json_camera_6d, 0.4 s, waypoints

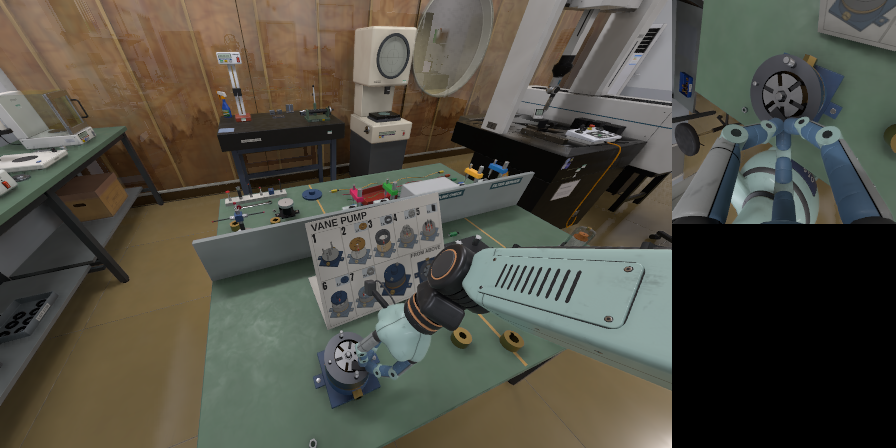R 62 263 431, -47 75 47, 86 28 42, 0, tips 0 -9 146, 7 4 147, -7 3 146. Base. Camera 571, 0 -79 -62
{"arm": {"position": [0.062, 0.263, 0.431], "rotation": [-0.182, -0.604, 0.776, 0.862, 0.282, 0.422], "gripper": 0.000, "thumb": [0.000, -0.009, 0.146], "index": [0.007, 0.004, 0.147], "middle": [-0.007, 0.003, 0.146]}, "base": [0.000, 0.000, 0.000]}

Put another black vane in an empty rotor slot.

{"arm": {"position": [0.054, 0.258, 0.422], "rotation": [-0.028, -0.613, 0.790, 0.701, 0.552, 0.453], "gripper": 0.027, "thumb": [0.000, -0.021, 0.146], "index": [0.018, 0.011, 0.147], "middle": [-0.018, 0.011, 0.147]}, "base": [0.000, 0.000, 0.000]}
